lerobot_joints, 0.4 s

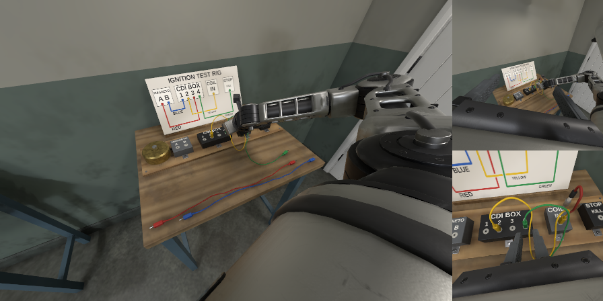R joints 69 78 -91 113 -149 54 68, 492 -412 104, 66 -24 -71, -21 -97 13, 22. L joints 90 55 -18 141 -84 72 36, 279 92 546, 60 -78 -18, -80 -58 -17, 110. Torso joints 444. Base. Head -40 45. Camera 102 -52 500, 54 -46 -71, -65 -76 0
{"right_j1.pos": 68.8, "right_j2.pos": 77.9, "right_j3.pos": -91.1, "right_j4.pos": 112.5, "right_j5.pos": -149.4, "right_j6.pos": 54.0, "right_j7.pos": 68.2, "right_grip.pos": 20, "left_j1.pos": 90.0, "left_j2.pos": 55.2, "left_j3.pos": -18.1, "left_j4.pos": 141.2, "left_j5.pos": -84.5, "left_j6.pos": 72.0, "left_j7.pos": 36.2, "left_grip.pos": 100, "t1.pos": 444.2, "forward.pos": 0.0, "left.pos": 0.0, "turn_left.pos": 0.0, "pan.pos": -40.2, "tilt.pos": 45.0}

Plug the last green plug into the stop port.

{"right_j1.pos": 71.0, "right_j2.pos": 81.8, "right_j3.pos": -92.2, "right_j4.pos": 123.2, "right_j5.pos": -150.8, "right_j6.pos": 70.1, "right_j7.pos": 47.5, "right_grip.pos": 20, "left_j1.pos": 90.1, "left_j2.pos": 55.2, "left_j3.pos": -18.1, "left_j4.pos": 141.2, "left_j5.pos": -84.5, "left_j6.pos": 72.0, "left_j7.pos": 36.3, "left_grip.pos": 100, "t1.pos": 444.2, "forward.pos": 0.0, "left.pos": 0.0, "turn_left.pos": 0.0, "pan.pos": -40.1, "tilt.pos": 45.0}
